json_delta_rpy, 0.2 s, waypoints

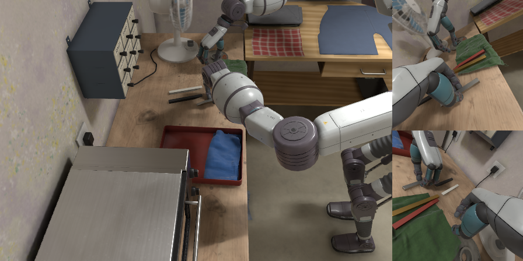R 788 -344 874, 2 1 -100, 83 56 2, 24, tips 21 36 153, 30 80 155, 6 80 155. L 767 -131 840, -1 0 -100, -32 95 0, 9, tips 22 -41 153, 29 -71 154, 6 -70 155. Base. Camera 700 984 1855, 9 -67 -74, -100 -9 -4

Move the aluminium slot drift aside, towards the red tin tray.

{"right": {"position": {"x": 0.0, "y": -0.1, "z": -0.1}, "thumb": {"thumb_x": 0.1, "thumb_y": -0.6, "thumb_z": 0.8}, "index": {"index_x": 0.0, "index_y": 0.1, "index_z": 0.0}, "middle": {"middle_x": 0.1, "middle_y": -0.5, "middle_z": 0.1}}, "left": {"position": {"x": 0.0, "y": -0.1, "z": -0.1}, "grip": 0.00, "thumb": {"thumb_x": 1.7, "thumb_y": -16.5, "thumb_z": -5.3}, "index": {"index_x": -0.3, "index_y": 10.9, "index_z": -4.0}, "middle": {"middle_x": 0.3, "middle_y": 5.6, "middle_z": -2.2}}, "base": {"forward": -0.1, "left": 0.0, "turn_left": 0.0}}
